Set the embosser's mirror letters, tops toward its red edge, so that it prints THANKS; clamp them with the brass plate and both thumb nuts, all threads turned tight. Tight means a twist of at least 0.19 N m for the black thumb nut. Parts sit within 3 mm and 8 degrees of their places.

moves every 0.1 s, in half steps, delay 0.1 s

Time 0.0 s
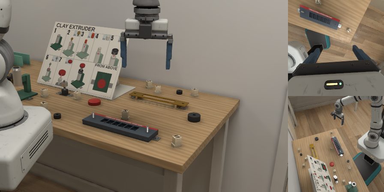C520 R504563483500600500599500490110e425457468

hold
B497500500
B490500500
B480500500
B471500500
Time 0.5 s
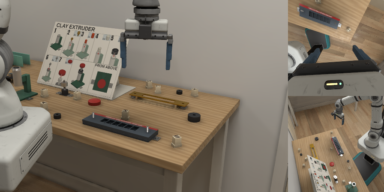C520 R503563481500600500599500490110e425457466

B462500500
B456500501
B451500501
B448500501
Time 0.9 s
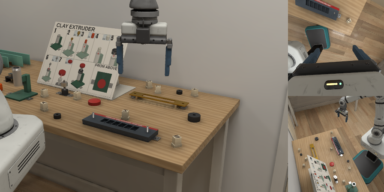C520 R502563468500600500599500490110e423457452

B447500501
B450500501
B454500501
B461500501
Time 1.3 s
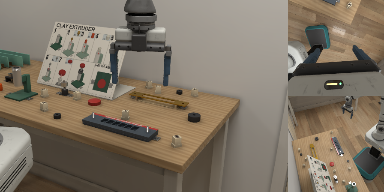C520 R500563445500600500599500490110e421457432

B469500501
B479500501
hold
B497500495
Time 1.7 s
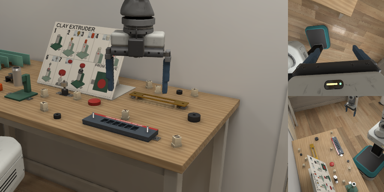C520 R498563434500600501599500490110e420457419

B500500482
B500500464
R501500496 B501500443
B501500425
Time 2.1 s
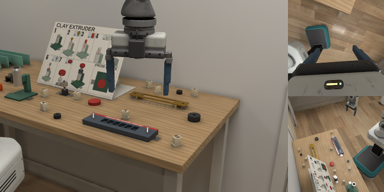C520 R500563430500600500599500486110e420457418

B501500411
B501500399
R500500497 B501500393
B500501389
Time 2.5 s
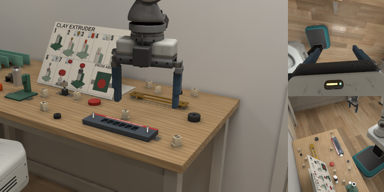C520 R504563413500600500595500470110e423457414

R497498497500502500500 B500501390
B501499397
B501501408
B498503425
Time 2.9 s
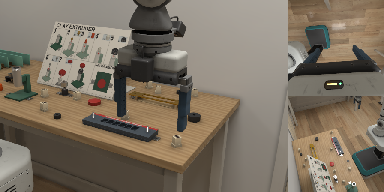C520 R505563392500600500588500453110e426457408

R493496499 B499501445
R503502503500498500500 B501500464
R507504504 B506502481
R496498502 B515502493
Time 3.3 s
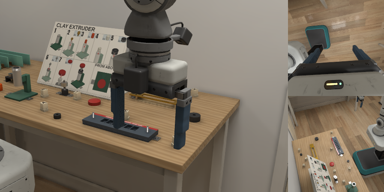C520 R503563379500600500582500442110e427457404

R502498504 B525502499
B534502505
B542502511
R499500502 B548502514
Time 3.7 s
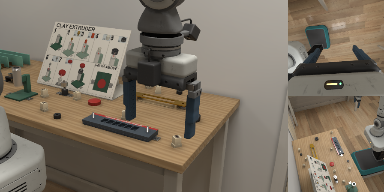C520 R509563390500600500583500444110e432457412

B552502517
B554502518
B552502519
B548501518
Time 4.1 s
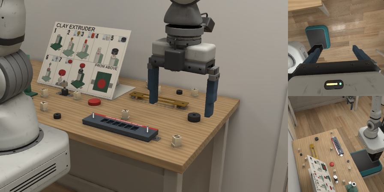C520 R520563409500600500585500447110e442457430

B542501516
B534502512
B524502508
B513502502
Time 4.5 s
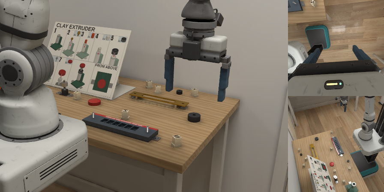C520 R530563429500600500587500451110e451457446

hold
hold
hold
hold
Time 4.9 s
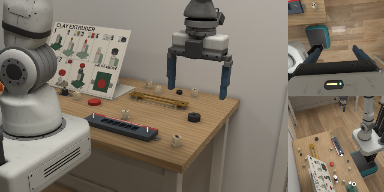C520 R531563432500600500587500451110e453457449

hold
R499500502500500500460 B500500500
R499504514500498500460
R499510533500496500460
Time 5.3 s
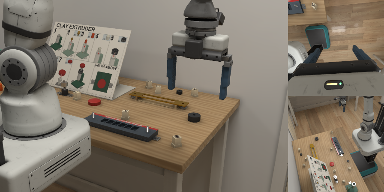C520 R531563432500600500587500451109e453457449

R498516558500494500460
R496524580500492500460
R494530604500492500460
R494536620500490500460
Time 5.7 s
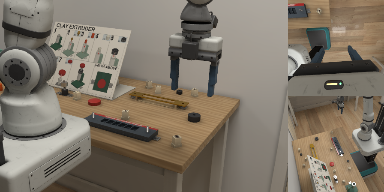C520 R531566442500600500589500455078e453457451

R492538629500490500500
R492538629500490500500
R492538629503492500500
R494538630503492500500
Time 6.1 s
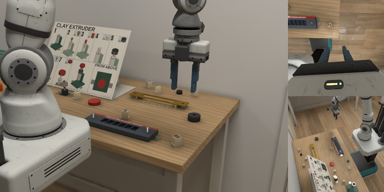C520 R528574470500600499592499461038e456458457

R494540630503490500500
R494538630500490500500
R494538630502490501500
R494538630502492501500
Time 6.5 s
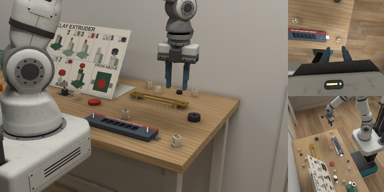C520 R526582496500600499594499467038e463461467

R494540630503492500500
R494540630501490498500
R494538630501490498500
R497538630502490501500
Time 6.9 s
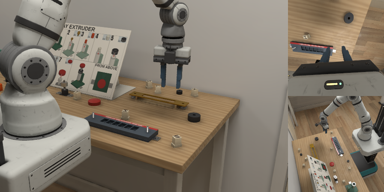C520 R525589518500600499596500472038e470466480

R497540630502490501500
R497540630502490501500
R494540630501492498500
R494538630501492498500
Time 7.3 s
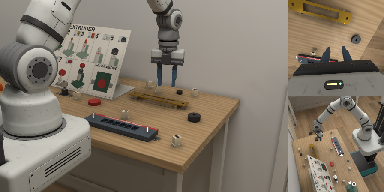C520 R523598547500600499598500480038e475475497

R494540630503490500500
R495538631502490501500
R495530631502490501500
R495518631501492498500
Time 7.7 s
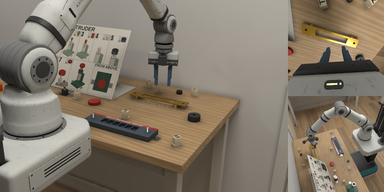C520 R521604570500600499599500485038e477488513

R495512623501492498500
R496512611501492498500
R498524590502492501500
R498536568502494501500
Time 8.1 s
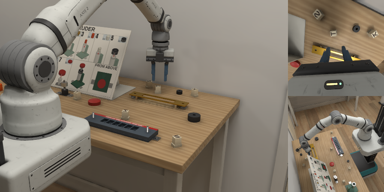C520 R519607594500600499600500491038e477503526

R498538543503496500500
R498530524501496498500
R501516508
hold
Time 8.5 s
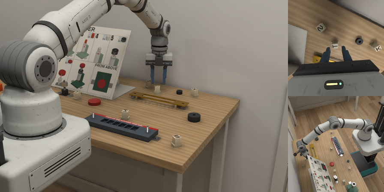C520 R519614605500600499600500494038e477514533

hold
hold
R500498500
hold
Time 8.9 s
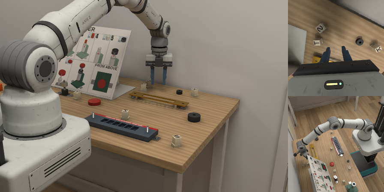C520 R519615605500600499600500495038e477515533

hold
hold
R500474500
R500446500
R500414500
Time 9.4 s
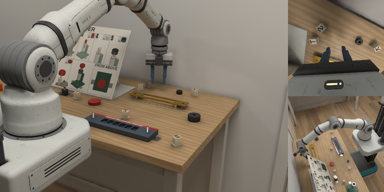C520 R519614605500600499600500495038e477514533

R498402499
R500392500
R500392500
R500390500
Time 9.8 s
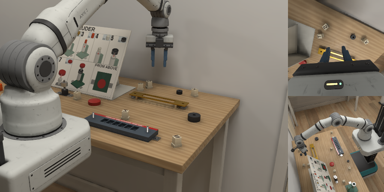C520 R519592605500600500600500495038e475506529

R500392500
R500392500
R500396500
R500408500
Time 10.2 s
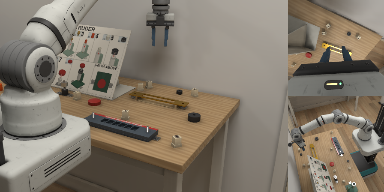C520 R519573605500600500600500495038e473499526

R500428500
R500452500
R501470498
R501486498
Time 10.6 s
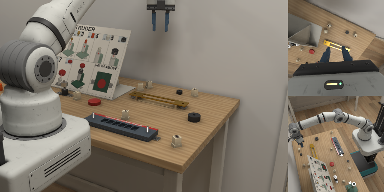C520 R519557605500600500600500495038e472497525

hold
hold
hold
B494500505
B482500513
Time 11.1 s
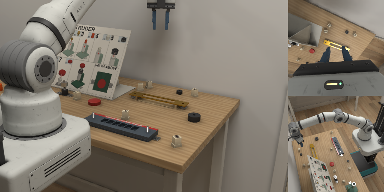C520 R519556605500600499600500495038e472497525

B469499525
R494494495 B459499538
R493496499 B450499547
B443498555
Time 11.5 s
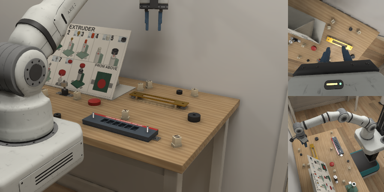C520 R511556599500600499600500497038e465497516

R497498500 B440498562
B441499564
B445499565
B452499564
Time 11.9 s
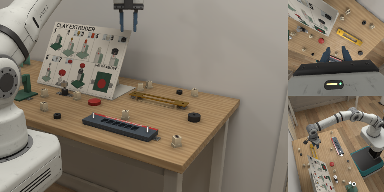C520 R487556586500600500600500506038e448497499

B463500558
B475500552
R499504504 B488500540
R503502500 B497500523
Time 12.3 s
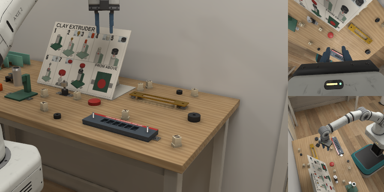C520 R463556575500600500599500516038e435497487

R504502501 B501500503
R506502499 B500500483
R503496497 B499500465
R503496497 B499500445
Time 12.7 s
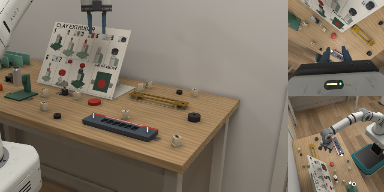C520 R459557576500600499598500518038e432497487

R506502499500502500500 B499499430
R504502498 B500498415
R504500498 B500497406
R503500500 B500495398
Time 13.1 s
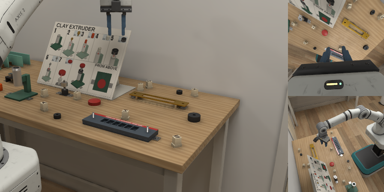C520 R480556568500600499600500505038e443497483

B501492392
R503500497 B502490388
R501500498 B503487387
B502485389
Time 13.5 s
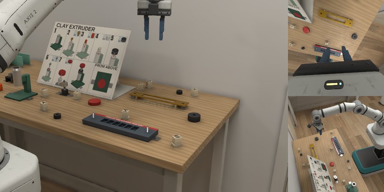C520 R515556548500600499599500483038e460497474

B501483393
B500478402
B500474410
B501471417
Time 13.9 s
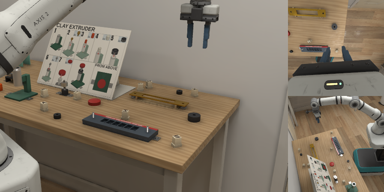C520 R544556523500600499593500462038e475497461

R500500500 B503469424
B505467433
B506465449
R502502501 B506464472
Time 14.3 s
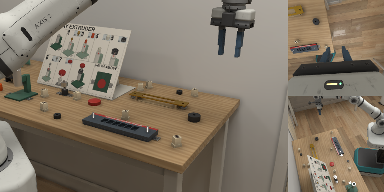C520 R566556492500600499582500443038e484497448

R495498506 B505462491
R496498505 B507461505
B511461515
B519461526
